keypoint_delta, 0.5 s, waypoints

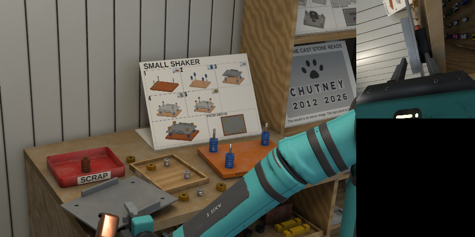R -96 720 1174, -36 0 93, 0 100 0, 47. Camera 762, 1 36 93, 100 -3 0

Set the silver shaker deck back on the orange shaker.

R493500518499540499499460499
